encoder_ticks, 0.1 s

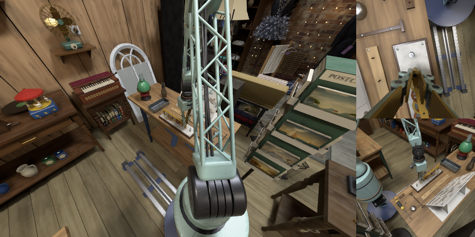R joints 44 38 130 -1 11 158, 445 -399 887, 0 0 -100, 35 94 0, 16. Torso joints 165. Base. Camera 35 150 1598, 48 -53 -70, -74 -67 0
2546,2482,3530,2037,2179,3843,16,165,0,0,2048

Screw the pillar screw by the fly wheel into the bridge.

2547,2482,3531,2036,2178,3803,16,165,0,0,2048
